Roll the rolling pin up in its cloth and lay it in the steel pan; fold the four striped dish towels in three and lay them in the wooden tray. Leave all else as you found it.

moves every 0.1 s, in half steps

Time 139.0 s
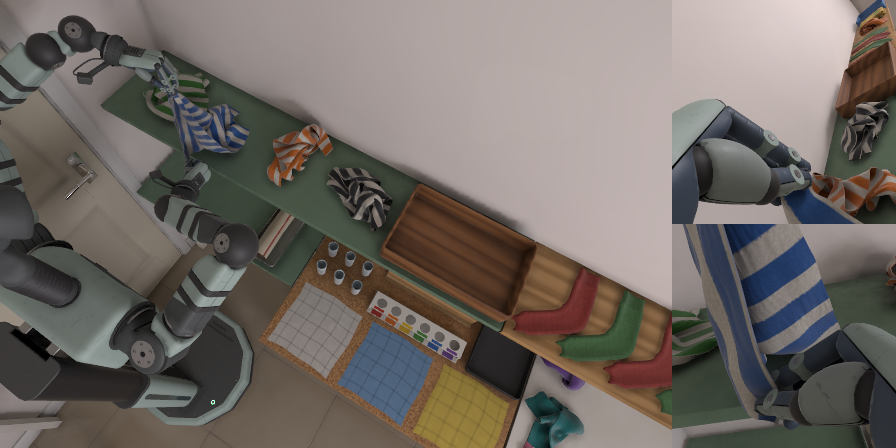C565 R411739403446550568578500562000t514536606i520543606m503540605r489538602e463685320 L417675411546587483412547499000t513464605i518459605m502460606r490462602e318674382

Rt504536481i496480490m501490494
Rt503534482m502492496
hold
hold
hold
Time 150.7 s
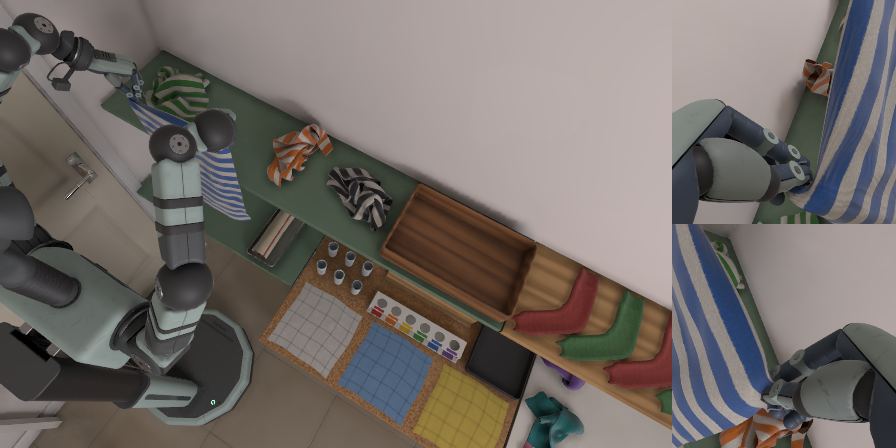C565 R450674377491599504491495599000t514543604i519548607m502538604r489538602e450660292 L398675406508600494410505457000t515462605i518455606m503462606r490462602e325660365

hold
hold
hold
hold
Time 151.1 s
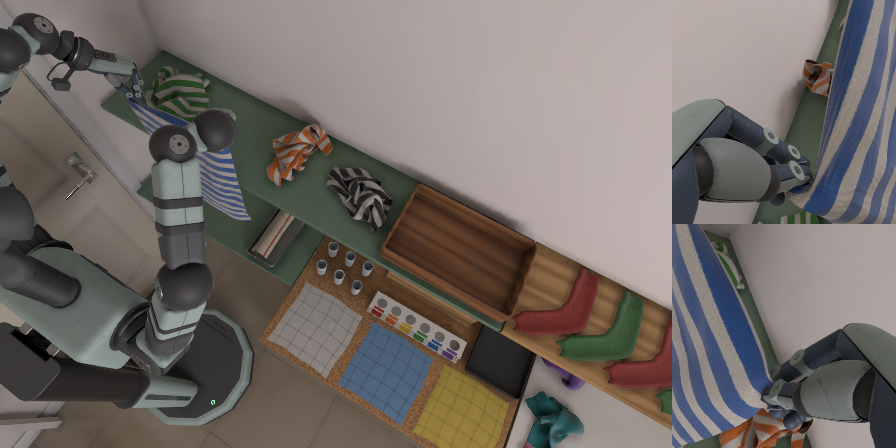C565 R450674377491599504491495599000t514543604i519548607m502538604r489538602e450660292 L398675406508600494410505457000t515462605i518455606m503462606r490462602e325660365

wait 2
B500497500
B499489500
B498479501
L507498490502500501500 B497469501
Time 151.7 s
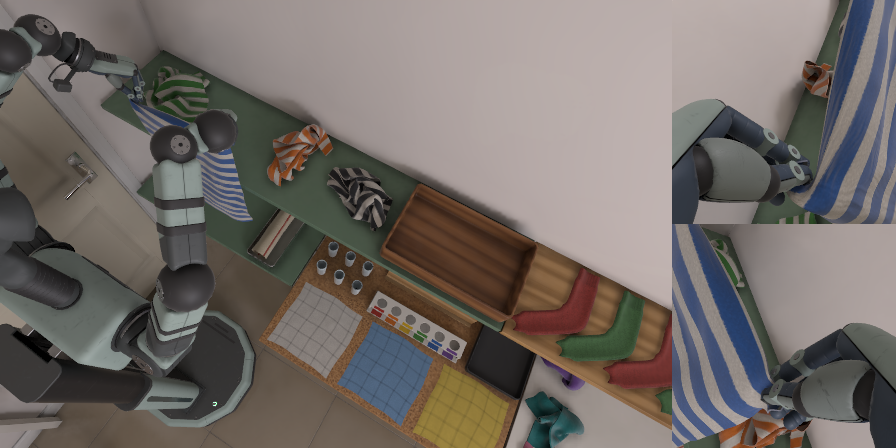C565 R452674375491600504490495599000t514543604i519548607m502538604r489538602e453660290 L399675405509599494410505457000t515462605i518455606m503462606r490462602e329660363

B496460501
B495453501
L504498493 B495447501
B494442501
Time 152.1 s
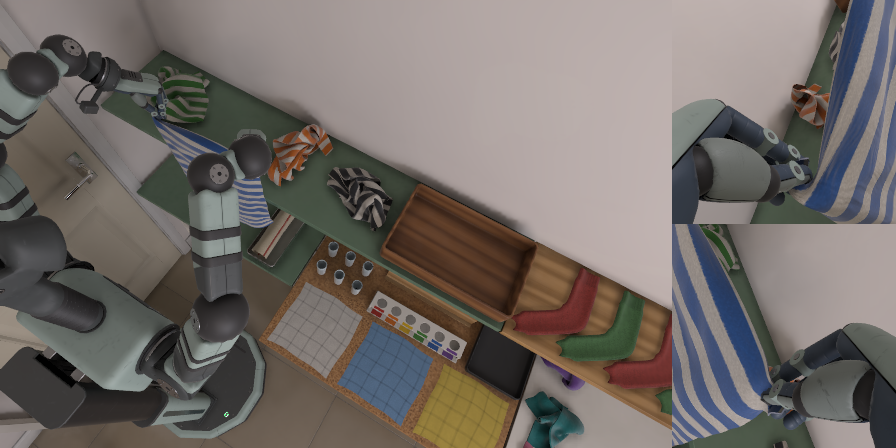C565 R469674362491599504490495599000t514543604i519548607m502538604r489538602e469660278 L416675392508600495410505457000t515462605i518455606m503462606r490462602e344660351

B494438501
B494437502
B494437501
B494439501
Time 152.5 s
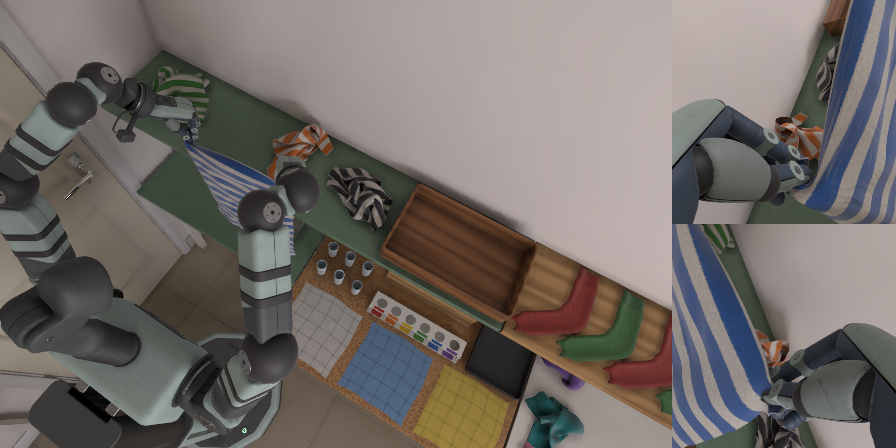C565 R487674350491600504490495599000t514543604i519548607m502538604r489538602e490660263 L434675379508600495410505456000t516462605i518455606m503462606r490462602e365660335

B494440501
B494445502
B495452501
B496460501
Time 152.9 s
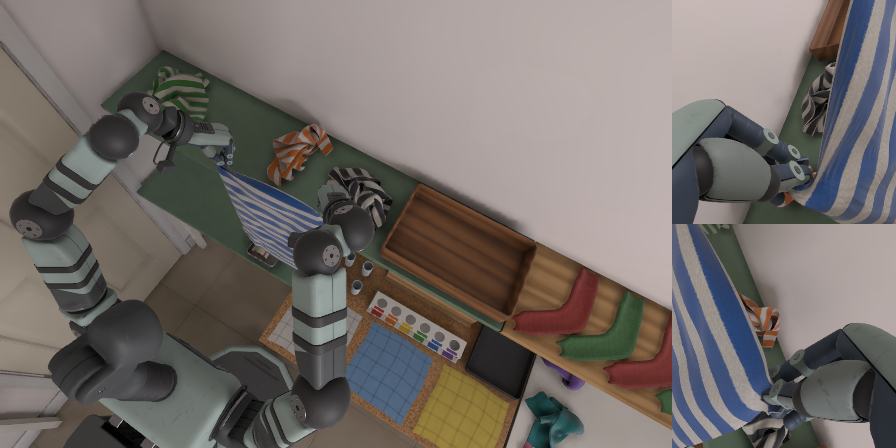C565 R509674333490599504489495599000t514543604i519548607m502538604r489538602e509660249 L457675362508600495410505456000t516462605i518455606m503462606r490462602e383660321

B497468501
B498478501
B499488500
B500494500
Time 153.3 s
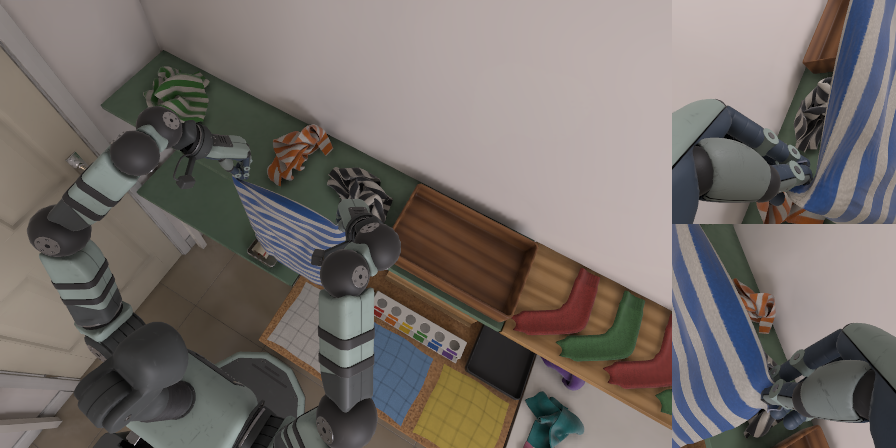C565 R517674327491599504489495599000t514543604i519548607m502538604r489538602e517660244 L464675357508600495410505456000t516462605i518455606m503462606r490462602e391660315

B501493500
B502485500
B503475500
B505465500
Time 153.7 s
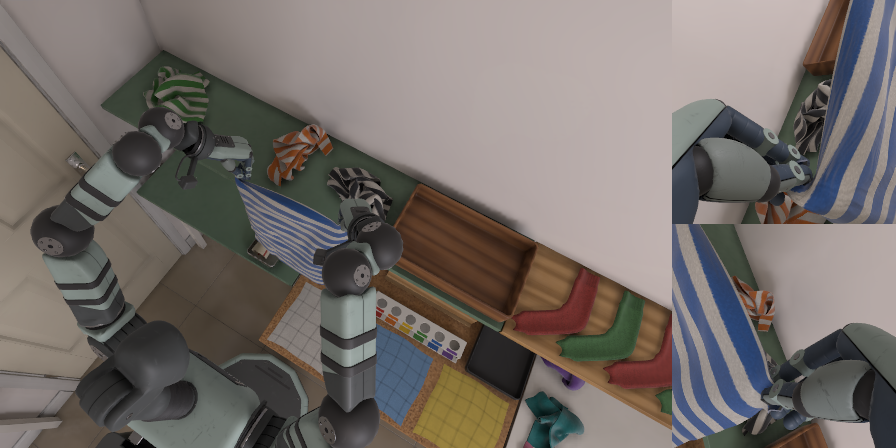C565 R518674327492600504489495599000t514543604i519548607m502538604r489538602e523660241 L465675357509599494410505456000t516462605i518455606m503462606r490462602e397660312

B506457499
B507451499
B507446500
B508442500
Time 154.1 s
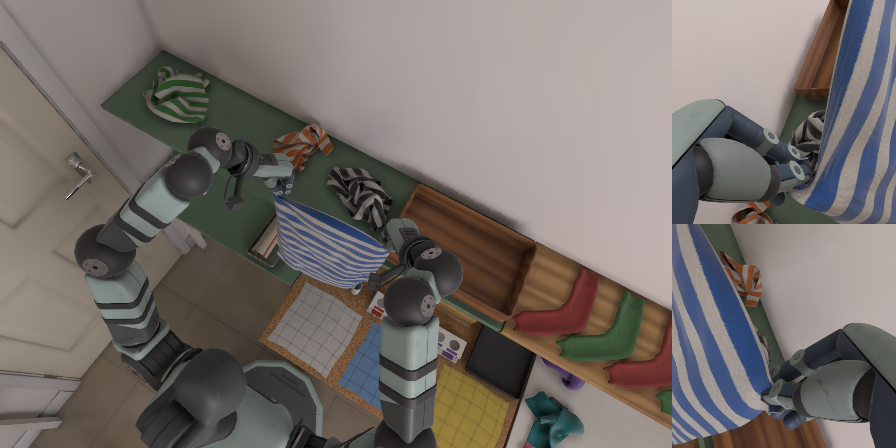C565 R539674318491599504490495599000t514543604i519548607m502538604r489538602e542660233 L486675348508600495410505456000t516462605i518455606m503462606r490462602e416660305

B509438500
B509437500
B509436500
B509437499
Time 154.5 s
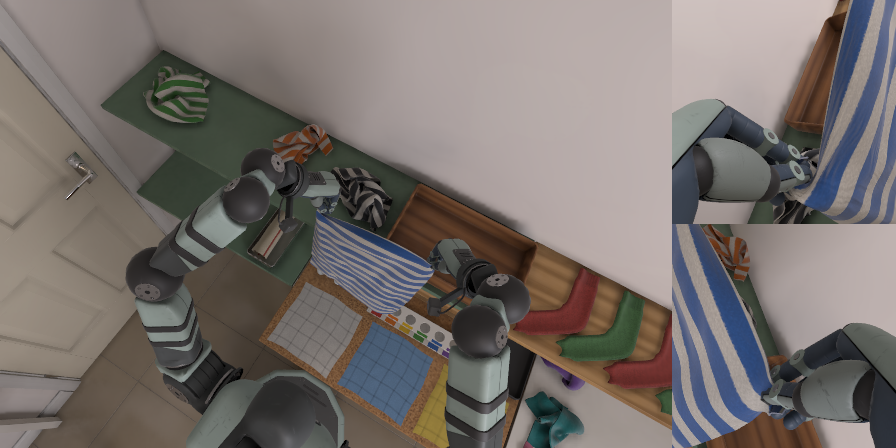C565 R565674308491600504489495599000t514543604i519548607m502538604r489538602e566660223 L512675337508600495410505456000t516462605i518455606m503462606r490462602e441660294

B508439499
B508442500
B507447500
B507453500
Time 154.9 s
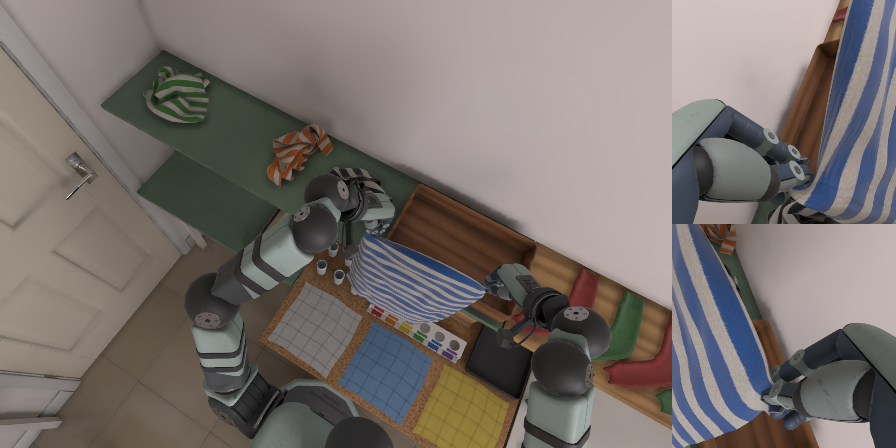C565 R590674297491599504490495599000t514543604i519548607m502538604r489538602e589660213 L537675326508600495410505456000t516462605i518455606m503462606r490462602e464660285

B506459500
B505468500
B503476500
B502485500
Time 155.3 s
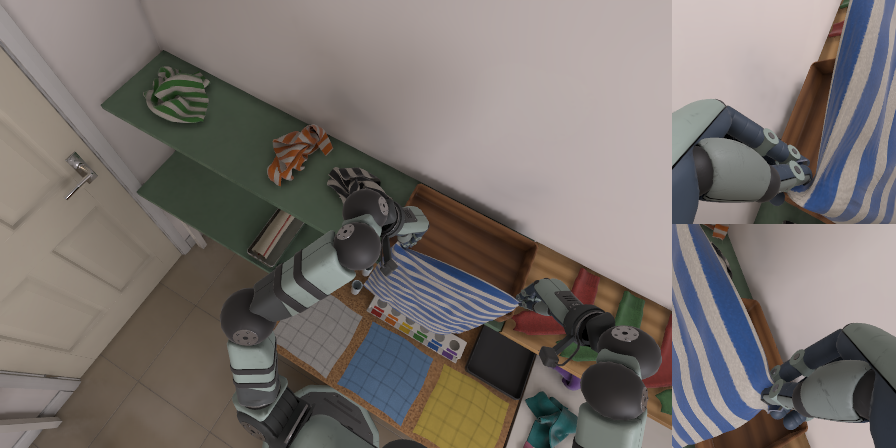C565 R603675292490599504490495599000t514543604i519548607m502538604r489538602e603660208 L551675321508600495410505456000t516462605i518455606m503462606r490462602e477660279

hold
hold
hold
hold
